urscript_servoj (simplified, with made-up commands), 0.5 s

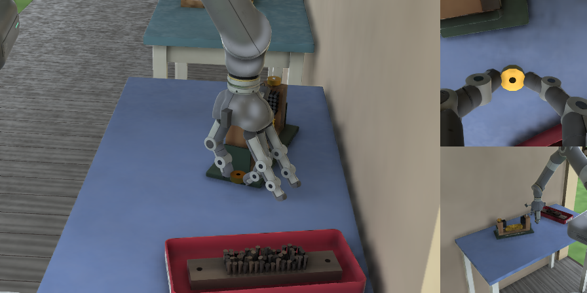R joints 21 50 11 100 -26 36 30, 603 -120 64, 0 0 -100, 78 -63 1, 25, tips 0 -26 175, 30 107 171, 0 21 177, -30 108 170. Torso joints 851. Camera 414 -1291 729, 11 88 -46, 99 -11 4
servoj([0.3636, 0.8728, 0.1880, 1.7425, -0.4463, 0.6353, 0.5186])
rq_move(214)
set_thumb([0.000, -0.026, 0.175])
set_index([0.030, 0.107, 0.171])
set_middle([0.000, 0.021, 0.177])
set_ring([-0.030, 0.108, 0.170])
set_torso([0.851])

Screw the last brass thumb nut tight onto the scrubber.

servoj([0.4936, 0.8015, 0.3853, 1.7614, -0.6524, 0.7783, -0.1974])
rq_move(239)
set_thumb([0.000, -0.013, 0.171])
set_index([0.030, 0.103, 0.173])
set_middle([0.000, 0.001, 0.170])
set_ring([-0.030, 0.109, 0.170])
